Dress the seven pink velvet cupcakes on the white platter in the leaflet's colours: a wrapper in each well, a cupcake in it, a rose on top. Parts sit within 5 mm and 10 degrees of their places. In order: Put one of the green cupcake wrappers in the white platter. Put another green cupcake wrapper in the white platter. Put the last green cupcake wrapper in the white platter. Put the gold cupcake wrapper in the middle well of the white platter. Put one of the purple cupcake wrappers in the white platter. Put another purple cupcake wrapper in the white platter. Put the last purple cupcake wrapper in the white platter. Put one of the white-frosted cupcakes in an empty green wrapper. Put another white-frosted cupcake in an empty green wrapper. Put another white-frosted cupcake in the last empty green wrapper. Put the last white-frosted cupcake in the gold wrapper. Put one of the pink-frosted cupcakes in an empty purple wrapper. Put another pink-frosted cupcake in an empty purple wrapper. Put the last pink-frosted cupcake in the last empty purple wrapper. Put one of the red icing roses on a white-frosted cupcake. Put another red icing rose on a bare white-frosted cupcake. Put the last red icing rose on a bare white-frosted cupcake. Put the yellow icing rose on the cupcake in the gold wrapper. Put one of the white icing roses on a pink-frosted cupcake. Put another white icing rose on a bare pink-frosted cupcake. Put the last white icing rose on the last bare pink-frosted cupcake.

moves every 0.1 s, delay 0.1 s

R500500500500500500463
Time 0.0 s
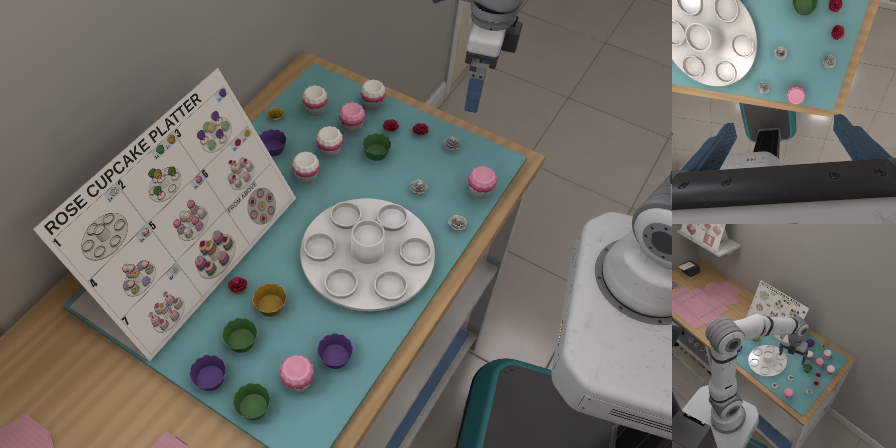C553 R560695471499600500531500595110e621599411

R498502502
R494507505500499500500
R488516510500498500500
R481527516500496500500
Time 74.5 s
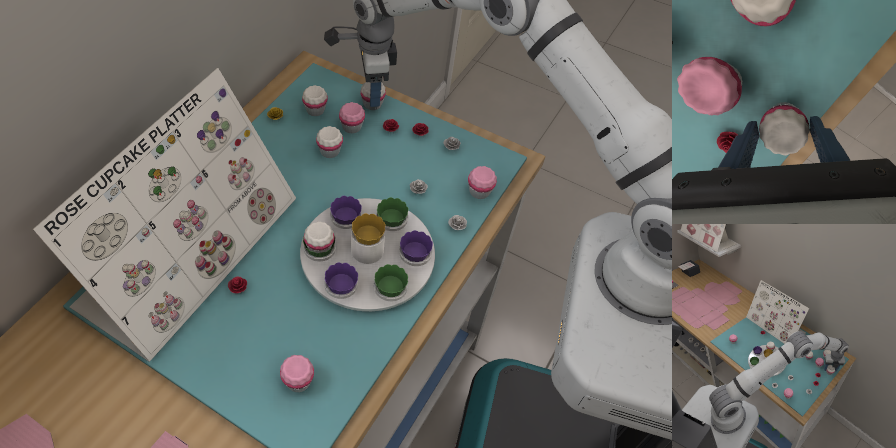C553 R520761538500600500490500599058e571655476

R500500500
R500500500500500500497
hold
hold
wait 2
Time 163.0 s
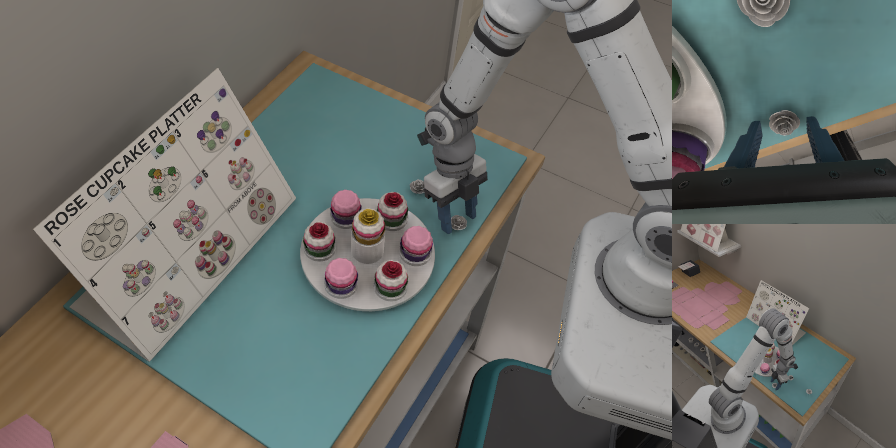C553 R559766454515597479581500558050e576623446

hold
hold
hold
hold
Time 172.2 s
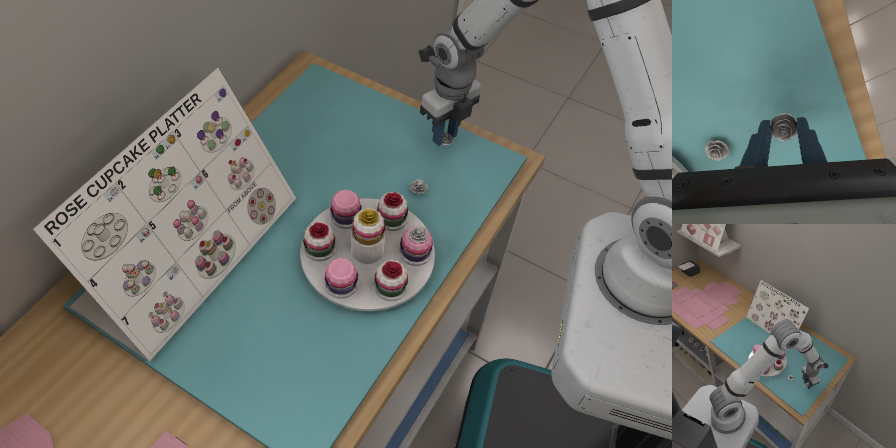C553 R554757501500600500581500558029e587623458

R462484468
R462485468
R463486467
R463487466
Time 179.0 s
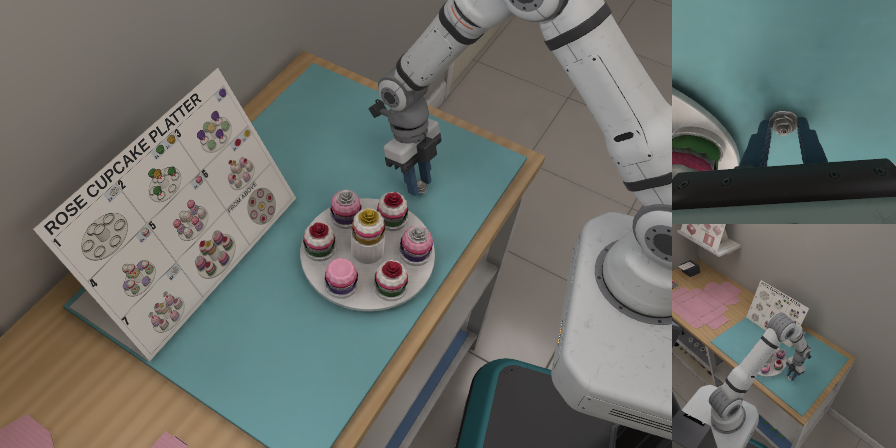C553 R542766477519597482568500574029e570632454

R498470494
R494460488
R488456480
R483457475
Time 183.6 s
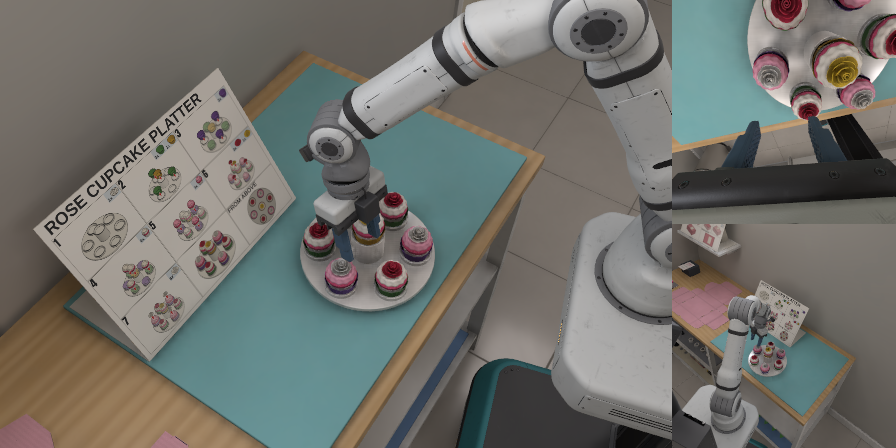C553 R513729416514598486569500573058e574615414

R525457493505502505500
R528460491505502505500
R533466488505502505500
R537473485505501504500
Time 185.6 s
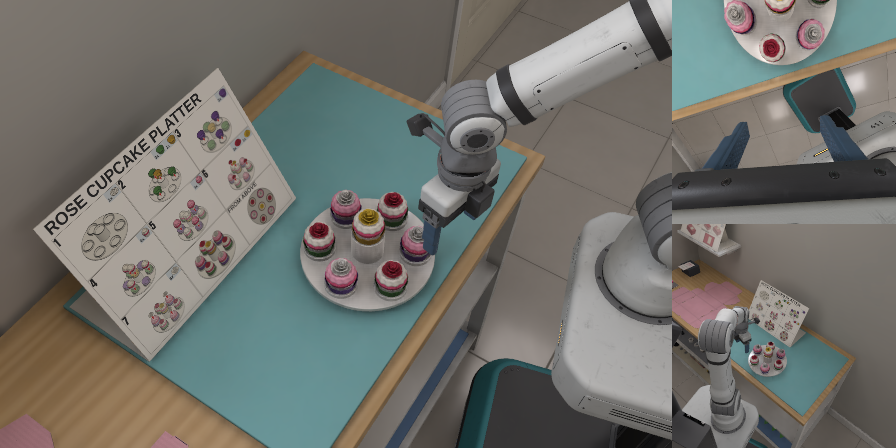C553 R544705404500600500572500570080e624599405

done
